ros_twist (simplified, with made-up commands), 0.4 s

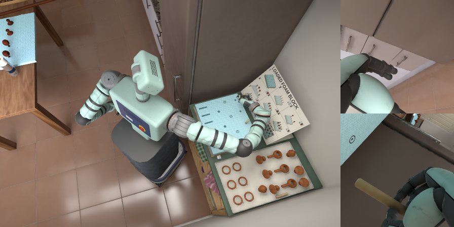R 506 -363 1015, 82 46 -34, -48 88 3, 3, tips 16 27 90, 16 48 92, 6 37 57. L 83 383 693, 17 29 -94, -98 8 -16, 81, tips 13 10 103, 18 -89 104, 3 -90 105. Base. Camera -287 -461 2216, 31 29 -91, 63 -78 -3

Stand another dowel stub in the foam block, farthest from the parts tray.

right_twist: {linear: {x: 0.000, y: 0.001, z: 0.000}, angular: {x: 0.00, y: 0.00, z: 0.00}}
right_gripper: {position: 0.000}
right_thumb: {thumb_x: 0.000, thumb_y: 0.000, thumb_z: 0.000}
right_index: {index_x: 0.000, index_y: 0.000, index_z: 0.000}
right_middle: {middle_x: 0.000, middle_y: 0.000, middle_z: 0.000}
left_twist: {linear: {x: 0.000, y: 0.001, z: -0.001}, angular: {x: 0.00, y: 0.00, z: 0.00}}
left_gripper: {position: 0.081}
left_thumb: {thumb_x: 0.000, thumb_y: 0.000, thumb_z: 0.000}
left_index: {index_x: 0.000, index_y: 0.000, index_z: 0.000}
left_middle: {middle_x: 0.000, middle_y: 0.000, middle_z: 0.000}
cmd_vel: {linear: {x: -0.008, y: 0.004}, angular: {z: 0.191}}
